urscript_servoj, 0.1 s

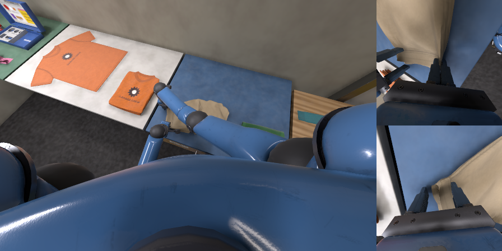R joints -33 41 41 -5 -82 -134, 568 82 824, 4 -8 -100, -21 -97 7, 57. L joints -22 -16 114 -4 -69 89, 419 97 827, 46 -11 -88, -80 37 -47, 7. Torso joints 715. Base. Head -6 67. Camera 88 -6 1616, 38 -4 -92, -11 -99 0
servoj([-0.5826, 0.7148, 0.7110, -0.0900, -1.4391, -2.3330]) # right
rq_move(100) # right
servoj([-0.3784, -0.2848, 1.9814, -0.0727, -1.2068, 1.5464]) # left
rq_move(237) # left
set_torso([0.715])
set_base([0.000, 0.000, 0.0000])
set_head([-0.1057, 1.1736])

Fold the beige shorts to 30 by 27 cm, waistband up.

servoj([-0.5836, 0.7154, 0.7023, -0.0901, -1.4316, -2.3312]) # right
rq_move(235) # left
set_base([0.000, 0.000, -0.0002])
